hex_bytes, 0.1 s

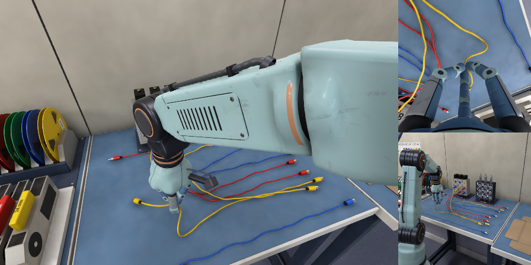R -59 427 274, 0 100 -1, -80 0 -60, 0, tips 0 -7 148, 9 5 149, -5 2 149. Base. Head -18 38. Camera 488, 0 62 79, 100 0 0

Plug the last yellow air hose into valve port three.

8217CF8537FA8067D5DA2800800800800800800800800800800800800800800
